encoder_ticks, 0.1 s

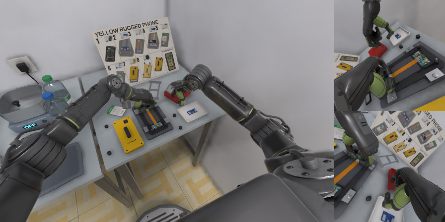R joints 33 43 -27 107 39 -81 26, 525 -264 49, -1 0 -100, 99 10 -1, 19, tips 17 23 107, 17 71 107, 6 44 74, -10 40 66, -22 39 60. L joints 68 -3 -71 45 90 -58 -48, 556 -127 13, 0 -7 -100, -11 99 -7, 1, tips 18 -35 106, 20 -57 108, 7 -45 63, -10 -43 56, -22 -42 51. Torso joints 362. Base. Head -23 49. Camera 95 -33 538, 60 -26 -76, -39 -92 0
2427,2533,1742,3262,2489,1130,2345,19,17,23,107,17,71,107,6,44,74,-10,40,66,-22,39,60,2827,2019,1245,2565,3071,1386,1503,1,18,-35,106,20,-57,108,7,-45,63,-10,-43,56,-22,-42,51,362,0,0,2048,1785,2605

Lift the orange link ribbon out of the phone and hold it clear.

2427,2534,1742,3264,2489,1129,2345,19,17,23,106,17,71,107,6,44,74,-10,40,66,-21,39,60,2844,2027,1206,2570,3111,1402,1505,0,19,-47,99,21,-43,99,7,-45,63,-10,-43,56,-21,-41,51,362,0,0,2048,1786,2605
